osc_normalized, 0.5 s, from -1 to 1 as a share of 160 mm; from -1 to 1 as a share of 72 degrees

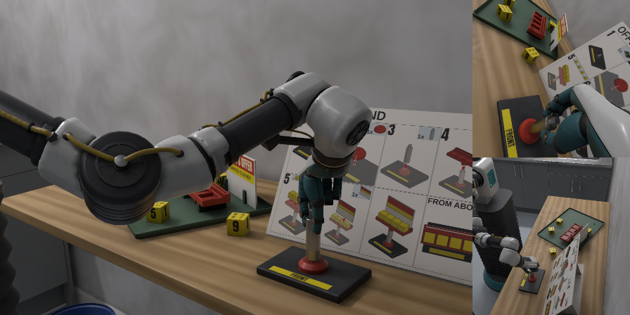R 496 -504 103, -1 -1 -100, 71 71 -1, 18, tips 14 29 124, 24 62 126, 6 62 126, -10 40 66, -21 39 59. Base. Camera -182 -928 424, 73 64 -25, 65 -76 -4

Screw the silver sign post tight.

[-0.007, 0.004, -0.001, 0.003, -0.002, -0.621, 0.96, 0.007, 0.045, -0.018, -0.005, -0.028, -0.010, 0.000, -0.025, -0.015, 0.001, 0.000, -0.029, 0.005, 0.003, -0.017, 0.000, 0.000, 0.000]
